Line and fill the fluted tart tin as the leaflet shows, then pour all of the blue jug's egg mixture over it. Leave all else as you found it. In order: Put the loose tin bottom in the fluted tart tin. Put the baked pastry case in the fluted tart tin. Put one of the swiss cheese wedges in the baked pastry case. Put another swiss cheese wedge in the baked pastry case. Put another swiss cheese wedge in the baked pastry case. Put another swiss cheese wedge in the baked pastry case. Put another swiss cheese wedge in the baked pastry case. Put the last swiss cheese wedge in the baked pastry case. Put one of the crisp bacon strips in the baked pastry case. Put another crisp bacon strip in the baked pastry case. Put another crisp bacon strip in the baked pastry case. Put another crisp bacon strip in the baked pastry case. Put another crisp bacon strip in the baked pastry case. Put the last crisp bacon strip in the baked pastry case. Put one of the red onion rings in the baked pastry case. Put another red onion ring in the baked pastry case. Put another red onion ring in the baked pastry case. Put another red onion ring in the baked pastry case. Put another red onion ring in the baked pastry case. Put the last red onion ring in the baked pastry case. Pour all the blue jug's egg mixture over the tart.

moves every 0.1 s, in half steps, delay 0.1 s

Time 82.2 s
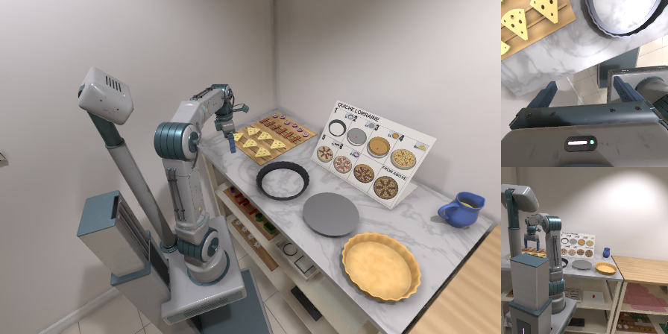C541 R461659474500600500529500404110e441592388

hold
R509500490502502501500
R519502474504504501500
R538504452508508502500
R552504435510512501500
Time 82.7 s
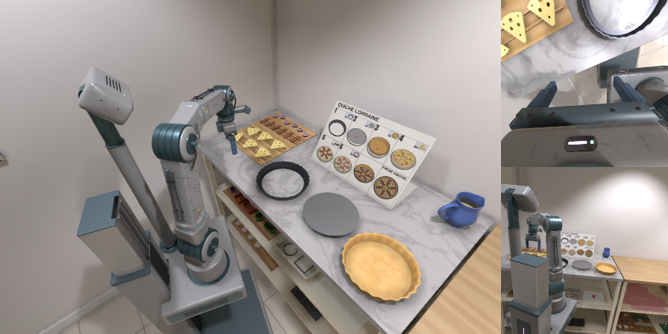C541 R464659471500600502527502404110e440591385

R564506422512516501500
R568506415514516502500
R571508413514516502500
R571508413514516502500
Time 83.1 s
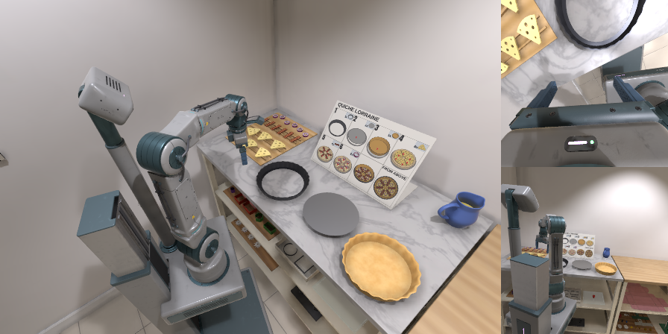C541 R477661455500599511517511402110e435590373

R573512414514516502500
R573512414514518502500
R571514413514518502500
R571514413515516500500
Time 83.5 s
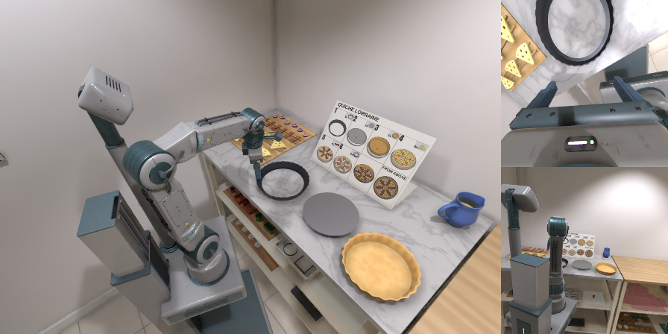C541 R491663437500598521505521402110e430591364

R573518414513516499500
R573520414513516499500
R572522416513516499500
R570522415515516498500
